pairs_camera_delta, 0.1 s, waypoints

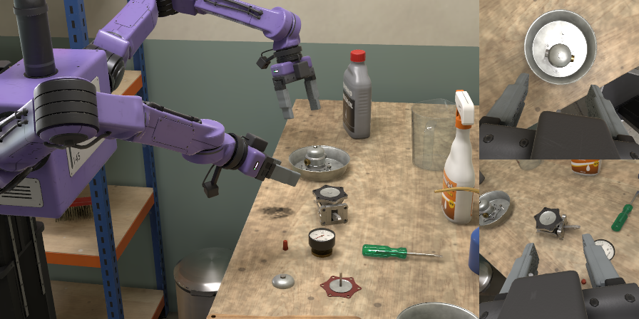R 87 25 1607, 75 28 60, 50 36 -79, 60. L 152 -122 1953, 24 96 16, -79 29 -55, 78. Camera 878, -4 -90 -43

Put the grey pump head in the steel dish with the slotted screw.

R: position x=+0 y=-1 z=+0 rotation rx=-0.2 ry=+0.3 rz=-0.5 | L: position x=-1 y=+1 z=+0 rotation rx=+0.0 ry=+0.0 rz=+0.1
